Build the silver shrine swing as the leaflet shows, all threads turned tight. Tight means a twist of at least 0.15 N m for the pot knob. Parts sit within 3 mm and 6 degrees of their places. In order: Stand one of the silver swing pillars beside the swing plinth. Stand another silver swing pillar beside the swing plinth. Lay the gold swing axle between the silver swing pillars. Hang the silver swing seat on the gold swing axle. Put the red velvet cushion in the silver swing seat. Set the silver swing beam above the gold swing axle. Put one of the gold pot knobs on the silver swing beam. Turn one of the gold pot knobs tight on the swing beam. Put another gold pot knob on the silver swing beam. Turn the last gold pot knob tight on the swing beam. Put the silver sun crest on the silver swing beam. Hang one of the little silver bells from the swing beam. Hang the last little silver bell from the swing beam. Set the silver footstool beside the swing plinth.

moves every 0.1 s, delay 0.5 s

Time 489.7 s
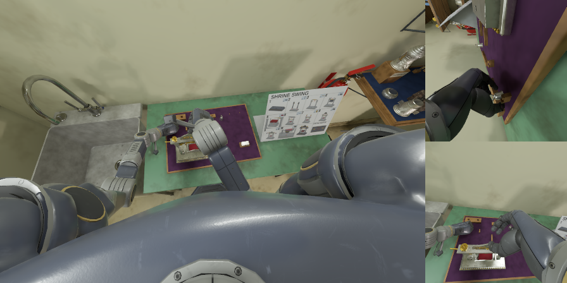C568 R480626316458590508518499598024t515527624i524566625m506567626r490541566l479538559e533625232 L437701359490564576401500487020t515478624i515429626m506456574r490460566l479461560e425626254 E491567

Lt500496500i500506500
Lt500496500i501506500
Lt500498500i501505500
Lt501496499i501506498m500500499r500500499l500500499
Lt501491497i501509496m500500497r500500497l501500497
hold
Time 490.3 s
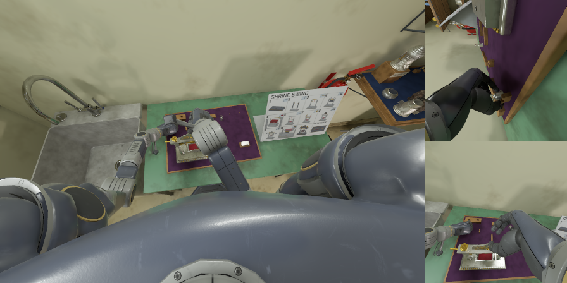C568 R480626316458590508518499598024t515527624i524566625m506567626r490541566l479538559e533625232 L437701359490564576401500487009t515471624i515437626m506456574r490460566l479461560e425626254 E491567

Lt501489497i502509497m500500497r500500497
Lm500500497r500500497l501500497
L500495498i501509498m500500497
L500488498t501491498m500500497r500500497
L495483493500502499500i501510497m500500497r500500497l500500498
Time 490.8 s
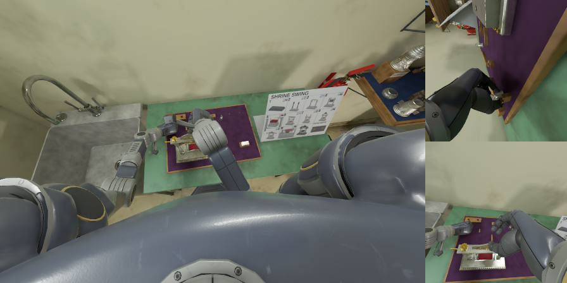C568 R480626316458590508518499598024t515527624i524566625m506567626r490541566l479538559e533625232 L437701359490564576401500487006t515470624i516440625m506456573r490460565l479461558e425626254 E491567

L487481484499505498500
L482481476499510499500m500500497r500499497l500500498
L482480473499515499500
L484479471499517499500m500500497l500499498
L489477469499518499500e483494491
